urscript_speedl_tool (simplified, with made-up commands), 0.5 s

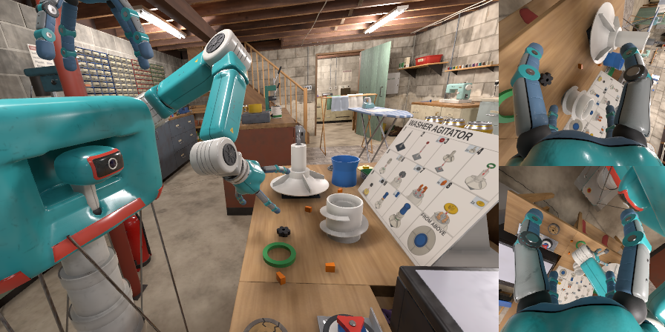R -198 -65 346, 0 100 0, 33 0 94, 126, tips 0 -73 123, 72 0 123, 0 72 123, -72 0 123. L 21 236 552, 45 60 66, -35 -56 75, 126, tips 0 72 123, 72 0 123, 0 -72 123, -73 0 123. Base. Camera 380, -2 30 95, 100 8 0

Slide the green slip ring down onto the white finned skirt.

right: speedl(in_tool([0.000, 0.000, 0.000, 0.00, 0.00, 0.00]), a=5)
right: rq_move(0)
right: set_thumb([0.000, 0.000, 0.000])
right: set_index([0.000, 0.000, 0.000])
right: set_middle([0.000, 0.000, 0.000])
right: set_ring([0.000, 0.000, 0.000])
left: speedl(in_tool([0.039, -0.167, -0.028, -0.03, -0.38, 0.16]), a=5)
left: rq_move(0)
left: set_thumb([0.000, 0.000, 0.000])
left: set_index([0.000, 0.000, 0.000])
left: set_middle([0.000, 0.000, 0.000])
left: set_ring([0.000, 0.000, 0.000])
set_base([0.000, 0.000, 0.000])
